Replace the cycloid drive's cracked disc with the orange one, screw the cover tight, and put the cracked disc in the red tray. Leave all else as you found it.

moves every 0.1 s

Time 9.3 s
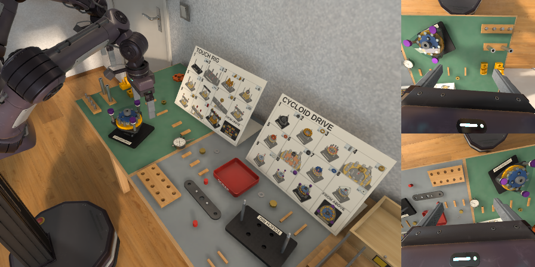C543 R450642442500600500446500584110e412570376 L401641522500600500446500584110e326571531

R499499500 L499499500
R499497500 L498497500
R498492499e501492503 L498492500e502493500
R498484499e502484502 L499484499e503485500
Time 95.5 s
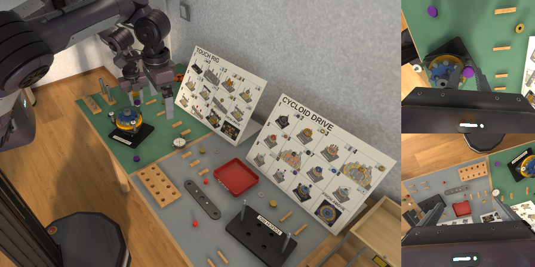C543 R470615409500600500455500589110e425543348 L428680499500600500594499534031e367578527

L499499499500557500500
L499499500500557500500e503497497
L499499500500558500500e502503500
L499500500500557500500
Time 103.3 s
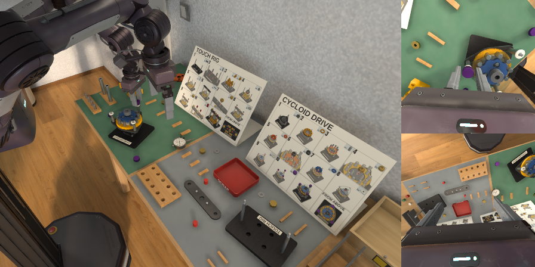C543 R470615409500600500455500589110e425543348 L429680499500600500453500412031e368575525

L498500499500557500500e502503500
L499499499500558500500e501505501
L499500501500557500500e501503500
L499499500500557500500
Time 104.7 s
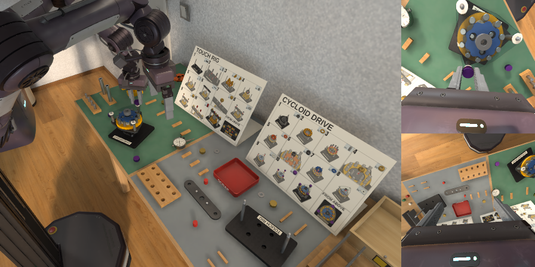C543 R470615409500600500455500589110e425543348 L428680499500600500401500516024e368573524

L500499500500443499500
L499499500500443499500
L499499500500443499500
L499499500500442499500e500511503
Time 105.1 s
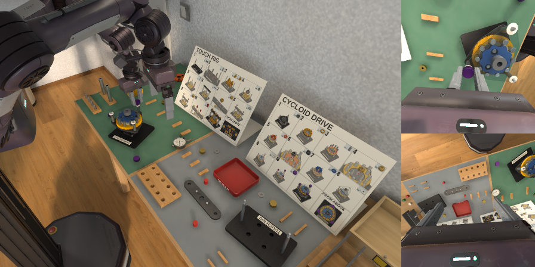C543 R470615409500600500455500589110e425543348 L429680499500600500431500428024e367580527

L499499499500442499500
L499499499500443499500
L498499499500443499500
L498499499500442500500e503504499
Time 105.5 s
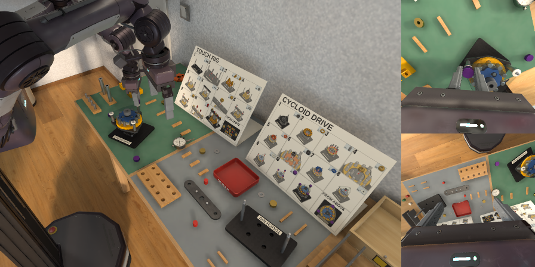C543 R470615409500600500455500589110e425544348 L429680500500600500512500401024e366585529

L498499499500442500500e503499498
L498499498500443500500e503499498
L499499498500443500500e502501499
L499499498499443499500e502503499
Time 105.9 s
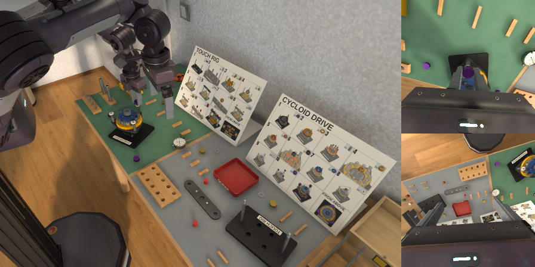C543 R470615409500600500455500589110e425543348 L429680500500600501584500446024e366584529

L499499498499442499500e501499499
L499499498499443499500
L499499497500443499500e502501499
L500499497500442499500e502501499
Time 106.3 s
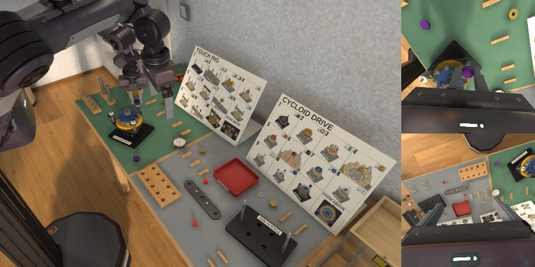C543 R470614409500600500455500589110e425543348 L428680500500600501595500530024e366584529

L500499497499443499500e502498498
L500499498499443499500
L500499498500442499500e502500499
L501499498500442499500e502500499
